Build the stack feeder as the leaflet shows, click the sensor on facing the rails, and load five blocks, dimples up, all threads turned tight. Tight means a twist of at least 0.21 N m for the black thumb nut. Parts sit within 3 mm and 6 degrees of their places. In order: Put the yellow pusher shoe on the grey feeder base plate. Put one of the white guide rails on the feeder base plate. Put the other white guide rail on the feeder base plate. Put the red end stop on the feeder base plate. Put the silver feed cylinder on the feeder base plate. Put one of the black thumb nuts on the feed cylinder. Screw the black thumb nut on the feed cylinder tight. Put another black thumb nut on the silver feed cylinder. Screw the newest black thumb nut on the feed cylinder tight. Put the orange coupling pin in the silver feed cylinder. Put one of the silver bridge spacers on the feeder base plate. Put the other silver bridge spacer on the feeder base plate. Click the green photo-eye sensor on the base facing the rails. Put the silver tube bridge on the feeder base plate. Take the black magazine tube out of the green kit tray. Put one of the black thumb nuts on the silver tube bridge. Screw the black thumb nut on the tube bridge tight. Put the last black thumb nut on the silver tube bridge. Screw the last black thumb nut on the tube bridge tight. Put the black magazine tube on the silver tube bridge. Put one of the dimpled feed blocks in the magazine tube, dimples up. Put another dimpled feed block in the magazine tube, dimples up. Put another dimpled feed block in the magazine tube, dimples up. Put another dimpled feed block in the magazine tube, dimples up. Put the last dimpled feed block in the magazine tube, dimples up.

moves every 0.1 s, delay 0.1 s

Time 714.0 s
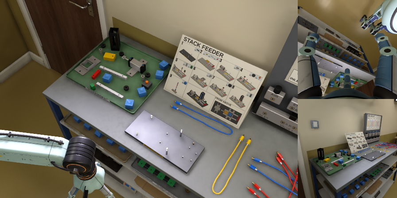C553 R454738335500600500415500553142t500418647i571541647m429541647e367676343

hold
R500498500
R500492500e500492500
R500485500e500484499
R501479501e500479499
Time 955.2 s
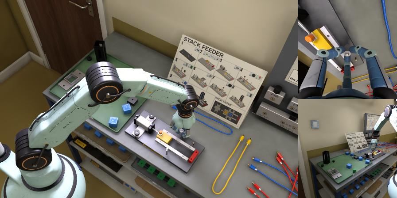C553 R534787418499600501599501488012t500485646i513507646m489506646e464678399

R500506500
R500506501
R500505501
R500505500
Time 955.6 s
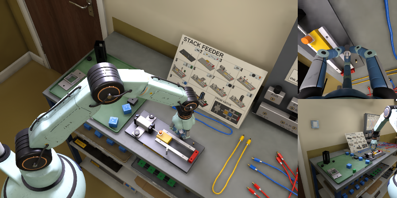C553 R534790418499600501599501488012t500485646i513507646m489506646e465679399

R500506500
R500505500
hold
Rt501509495i489491492m506497497
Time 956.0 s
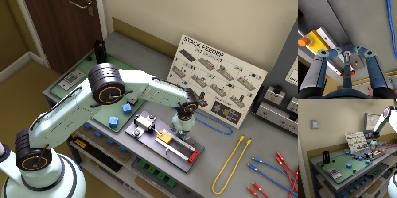C553 R534791419500600501599501488012t500485646i513507646m489506646e465679399

Rt501510495i487490492m508496496
Rt501511495i486489491m509495496
R500500500t501510495i487489492
Rt501510495
Rt501510495m509496495
hold
Rt501506497i492493495m505498497
Rt500501500i498499500m501499500
Rt500498500i501501500m498501500
Rt500496500i503502500m497502500
Rt500496500i504502500m496502500
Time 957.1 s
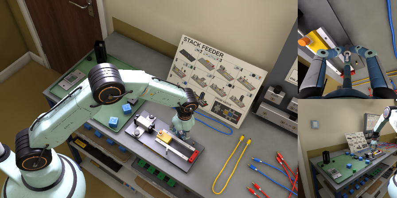C553 R534791418500600501599501488015t500483646i514508647m488507646e465679399

Rt500497500i503501500
Rt500499500i502501500m496503500
Ri501501500
Rt500499500i501501500
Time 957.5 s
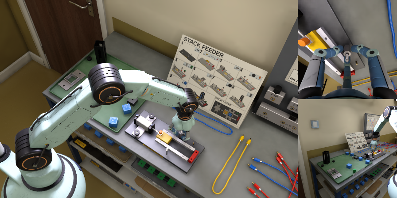C553 R534791419499600501599501488023t500480646i517510646m484509646e465679399

hold
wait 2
R496476504500496500500t500499500i501501500m499501500
R490456510500491500500
R475464523500484500500
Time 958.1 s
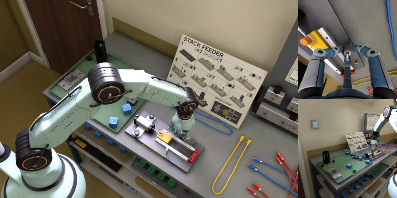C553 R534787419499600501600501491026t500479646i518510647m482511646e463677399

R463484537500477500500
R459495543500475500500
R457499545500474500500
R456500544500474500500
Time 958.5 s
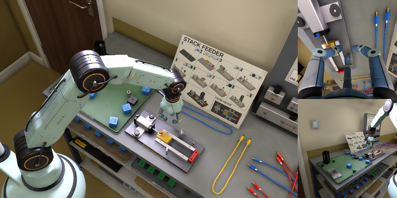C553 R517777436500600501596500526027t500478646i519511647m482511646e449667406

R456500543500474500500
R457500544500474500500
R457501544500475501500
R457500544500475501500
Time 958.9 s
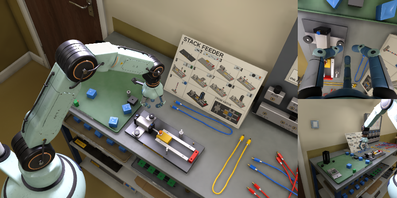C553 R501777453501600500581499558027t500478646i519511647m481511646e442665411

R457500543500475500500
R458500542500475500500
R461502539500476501500
R472512528500483501500
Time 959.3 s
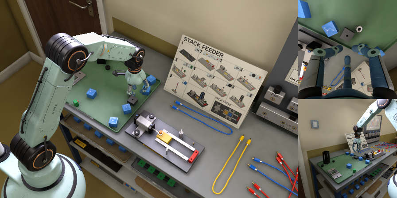C553 R479778474501600500549500587028t500478646i519511647m481511646e432665421

R486521515501491501500
R495516506
R499505501
R500500499500500500500
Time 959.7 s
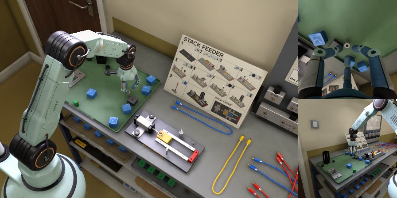C553 R474784481500600500538500593028t500478646i519511647m482511646e432668425

hold
hold
R500508500
R500515499
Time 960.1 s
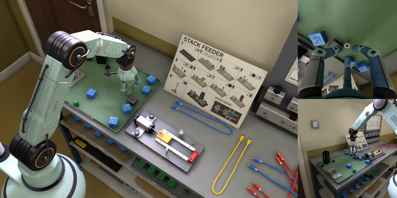C553 R474784480500600500538500593028t500478646i519511647m482511646e432668425

R500520500
R500521500
R500517500
R500510500
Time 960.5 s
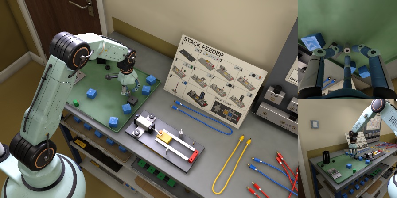C553 R473793480500600500538500593028t500478646i519511647m482511646e435672428

hold
hold
R500500500
hold
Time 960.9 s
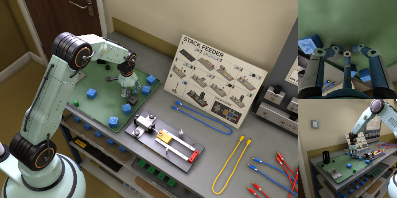C553 R473794480500600500538500593028t500478646i519511647m482511646e435672429

Rt500504500i496497500m503497500
hold
Rt500504500i496497500m504498500
Rt500504500i495497500m504498500
Rt500504500m504498500
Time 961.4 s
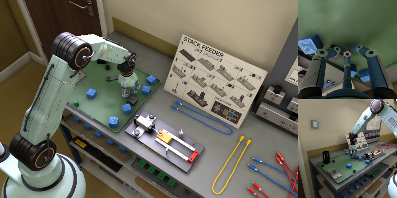C553 R473794480500600500538500593019t500482646i515508647m485509646e435672429

Rt500504500i495498500m504498500
Rt500499500i500500499m504498500
Rt500503498i495497497m503498498
Rt500507496i490494494m508495495
Rt500512495i485491492m512493492
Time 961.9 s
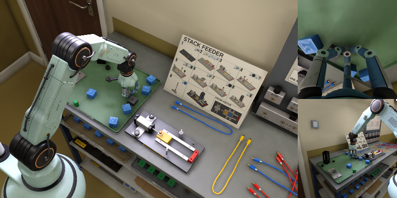C553 R473794480500600500538500593014t500484647i513507647m488507647e435672429

hold
hold
R501473499
R503448495500501500500i487491492
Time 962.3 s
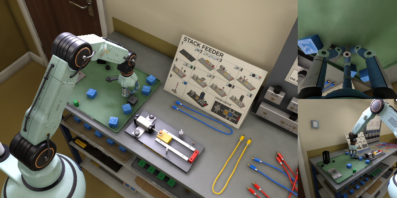C553 R473793480500600500538500593012t500485646i511507646m488507646e434670427

R508443483500503500500
R515454470500505500500
R523471458500505501500
R528486449499504501500
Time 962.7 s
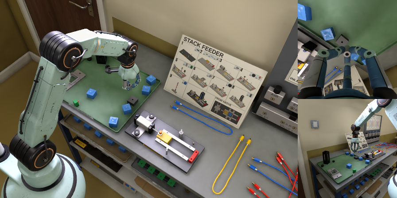C553 R477773473500600501541499591012t500485646i512507646m488507646e430662417

R529496445499504500500
R529499445499505499500
R529500444499505500500
R529501444499505500500
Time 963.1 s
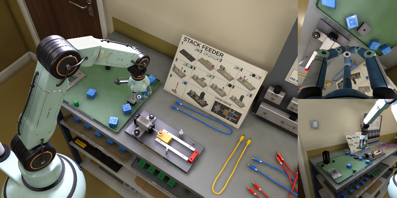C553 R491769447500600501548500587012t500485646i512507646m488507646e433656403

R530501444499505499500
R529500445499505499500
R529500445499504500500t500511495i488490493
R530500445499504500500
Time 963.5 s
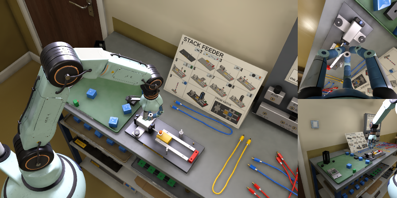C553 R502769425500600501554500584012t500485646i512507646m488507646e437656397

R529501446499505499500
R527503449499504499500
R519512465499503500500
R510521482499502500500
